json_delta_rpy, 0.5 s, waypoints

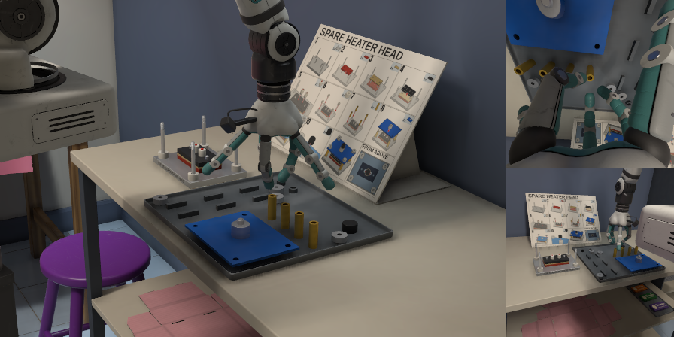R 494 -95 87, 0 0 -100, 86 51 0, 27, tips 0 -21 147, 113 -36 130, 13 17 147, -12 17 147, -112 -36 130. Base. Camera -484 -1125 645, 63 69 -36, 74 -67 1

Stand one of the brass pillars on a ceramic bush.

{"arm": {"position": {"x": 0.3, "y": 0.1, "z": -37.8}, "rotation": {"roll": 0.3, "pitch": 0.4, "yaw": 0.0}, "thumb": {"thumb_x": 0.0, "thumb_y": 0.1, "thumb_z": 0.0}, "index": {"index_x": 0.0, "index_y": 0.1, "index_z": 0.1}, "middle": {"middle_x": 0.0, "middle_y": 0.1, "middle_z": 0.0}, "ring": {"ring_x": 0.0, "ring_y": 0.1, "ring_z": 0.0}, "little": {"little_x": 0.6, "little_y": 0.1, "little_z": 0.6}}, "base": {"forward": 0.1, "left": 0.1, "turn_left": 0.0}}
